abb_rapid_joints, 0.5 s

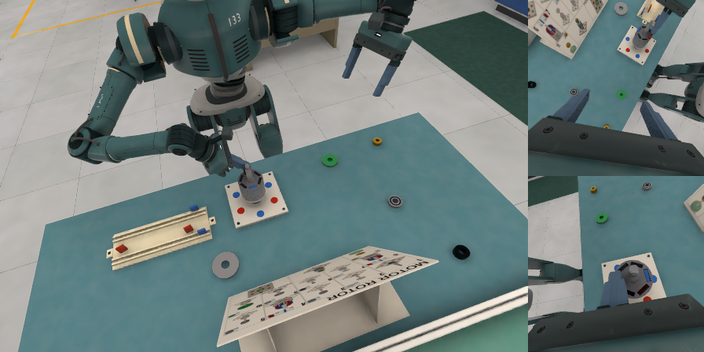R joints 57 42 -65 115 -95 64 -26, 395 -24 965, 0 65 -76, 100 0 0, 0. L joints 92 74 -64 106 -66 96 -33, 412 302 1159, 13 -40 -91, -95 -31 0, 90. Torso joints 423. Base. Camera 935 -53 1591, -61 9 -79, 28 95 -11
T_ROB_R: MoveAbsJ [56.7,41.8,-64.9,115.4,-94.6,64.4,-26.3], vmax, fine, tool0;
T_ROB_R: g_MoveTo 0.0;
T_ROB_L: MoveAbsJ [92.1,73.8,-64.2,106.3,-66.2,95.8,-33.0], vmax, fine, tool0;
T_ROB_L: g_MoveTo 90.2;
Set_torso [423.3];
Set_base [0.0,0.0,0.0];

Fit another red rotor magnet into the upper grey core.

T_ROB_R: MoveAbsJ [54.3,41.6,-66.2,113.8,-96.3,62.4,-28.5], vmax, fine, tool0;
T_ROB_L: MoveAbsJ [92.1,73.7,-64.3,106.2,-66.2,95.8,-33.1], vmax, fine, tool0;
Set_base [-0.1,0.0,0.0];
